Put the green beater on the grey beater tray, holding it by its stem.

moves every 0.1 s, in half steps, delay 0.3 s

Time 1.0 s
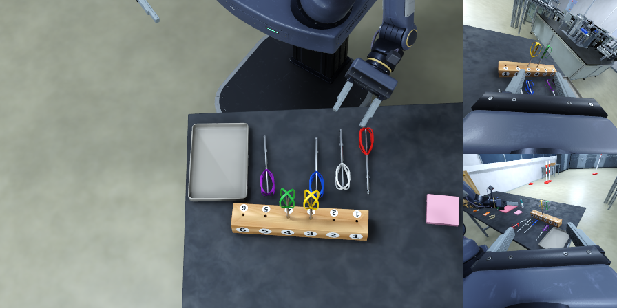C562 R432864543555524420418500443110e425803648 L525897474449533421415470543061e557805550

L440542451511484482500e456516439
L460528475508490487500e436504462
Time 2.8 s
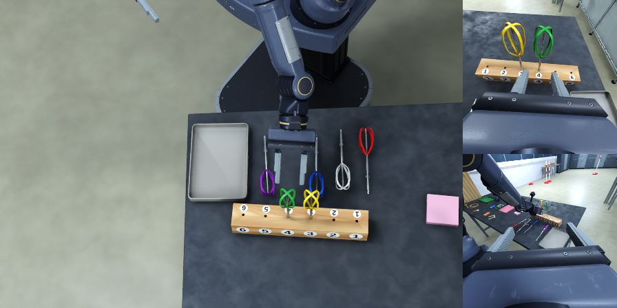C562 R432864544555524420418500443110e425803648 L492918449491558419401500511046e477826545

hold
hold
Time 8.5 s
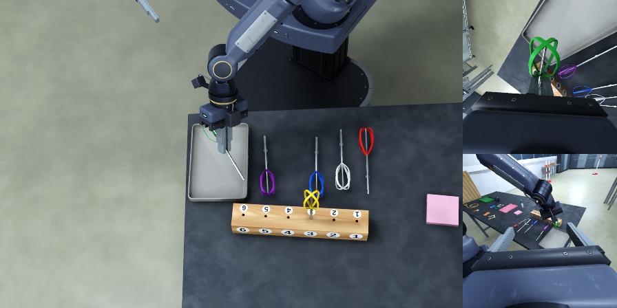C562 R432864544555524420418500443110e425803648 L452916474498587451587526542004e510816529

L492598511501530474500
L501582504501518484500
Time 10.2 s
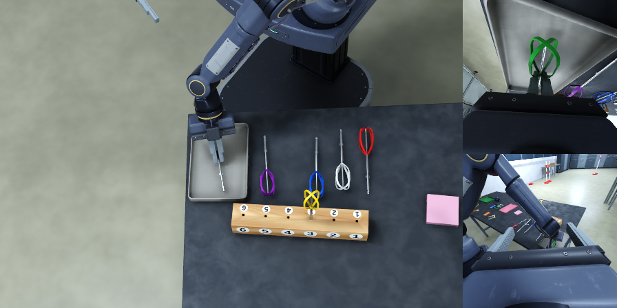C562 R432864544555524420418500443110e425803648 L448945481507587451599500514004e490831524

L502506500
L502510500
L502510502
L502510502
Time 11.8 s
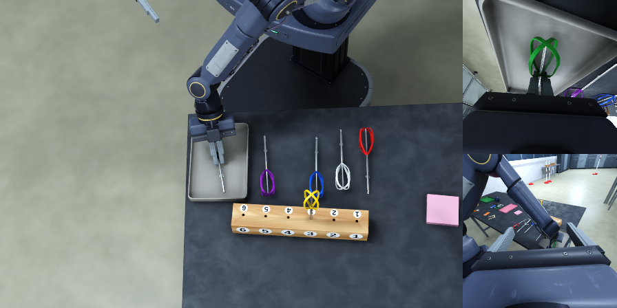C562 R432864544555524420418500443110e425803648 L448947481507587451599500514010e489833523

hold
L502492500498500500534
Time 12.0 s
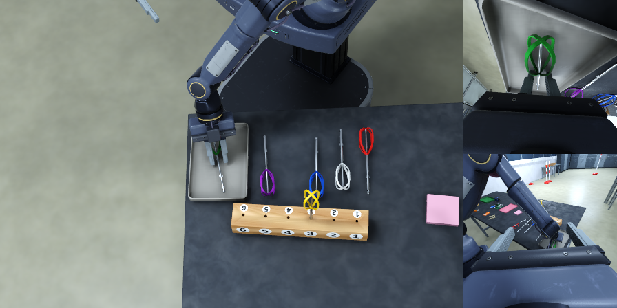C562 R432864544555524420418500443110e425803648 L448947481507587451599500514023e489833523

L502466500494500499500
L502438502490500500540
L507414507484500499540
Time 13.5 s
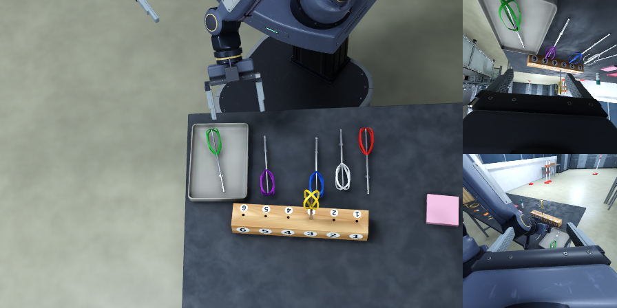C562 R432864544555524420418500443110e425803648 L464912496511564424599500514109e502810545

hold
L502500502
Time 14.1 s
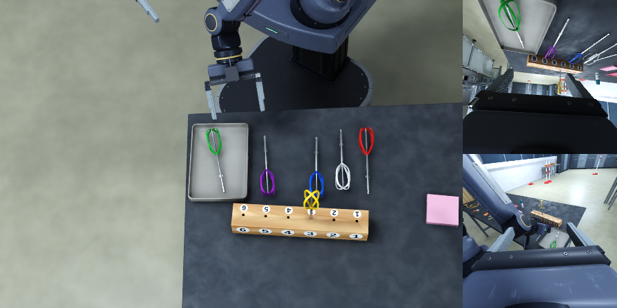C562 R432864544555524420418500443110e425803648 L464913496511564424599500514109e501810545

hold
hold
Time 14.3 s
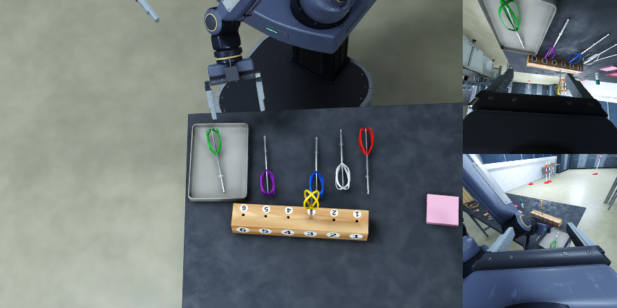C562 R432864544555524420418500443110e425803648 L464913496511564424599500514109e501810545

done
